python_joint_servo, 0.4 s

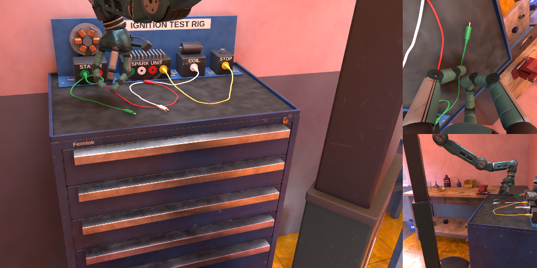R joints 11 49 44 -17 -106 -95, 565 -63 1024, -14 44 -89, 27 88 39, 15, tips 0 -18 152, -10 -6 134, -15 9 152. Torso joints 839. Base. Camera -199 643 1418, 48 -74 -47, -83 -56 5
arm.servo_j([0.188, 0.860, 0.766, -0.292, -1.855, -1.654])
arm.gripper.move(0.015)
arm.move_thumb(0.000, -0.018, 0.152)
arm.move_index(-0.010, -0.006, 0.134)
arm.move_middle(-0.015, 0.009, 0.152)
torso.move(0.839)
base.move(0.000, 0.000, 0.000)

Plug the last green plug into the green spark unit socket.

arm.servo_j([0.064, 0.781, 0.875, -0.502, -1.768, -2.128])
arm.gripper.move(0.014)
arm.move_thumb(0.000, -0.017, 0.152)
arm.move_index(-0.009, -0.006, 0.134)
